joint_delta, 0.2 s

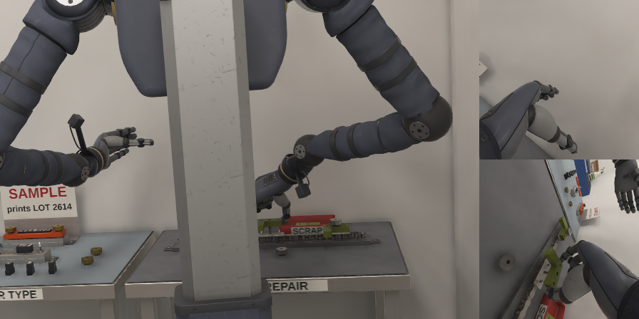R joints 0 39 -43 104 34 -30 -53, 411 -131 66, 52 -7 -85, 14 99 0, 36, tips 16 11 124, 15 80 125, 6 45 63, -10 43 56, -22 42 51. L joints -16 37 -20 106 16 20 98, 457 158 278, 39 -92 6, -91 -40 -11, 96, tips 15 12 123, 21 -106 124, 4 -106 125, -13 -107 122, -28 -104 102. Torso joints 931. Camera -1419 21 527, 98 -5 -17, -6 -100 -6

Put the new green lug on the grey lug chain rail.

R501497495489502509496485t500521497i502479497m500500500r500500500l501500500
